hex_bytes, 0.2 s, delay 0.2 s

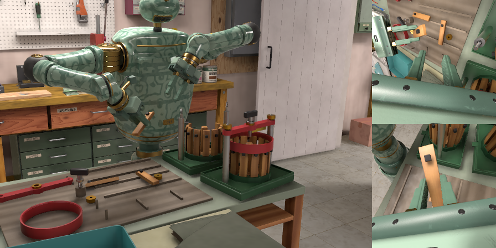R -148 359 1341, 47 68 56, 84 -16 -51, 24. L -43 277 1423, -43 81 -40, 75 57 35, 32. Base. Camera 570, 0 26 96, 100 -1 0

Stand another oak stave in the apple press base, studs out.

84688B7A97B28B38F1FFF79E76187A8907F171BB5D800800800
